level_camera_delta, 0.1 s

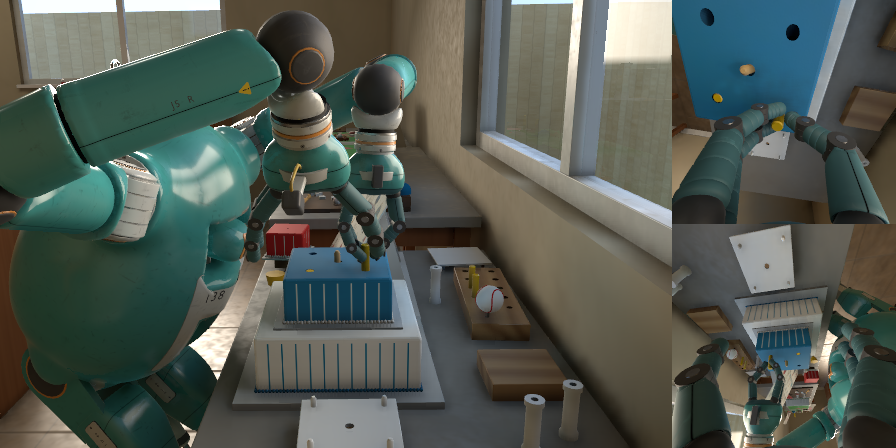R -28 202 668, 4 91 42, -100 0 10, 126, tips 0 -72 145, 12 71 147, -12 71 147. L 46 271 866, -6 100 -2, 99 6 9, 1, tips 0 9 145, 12 -6 145, -12 -13 147. Base. Camera 474, 0 26 97, 100 2 0

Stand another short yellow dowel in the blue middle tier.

R500500500500500500501t500500500i500500500m500500500 L499487500500500500514t500509500i500489501m500492500
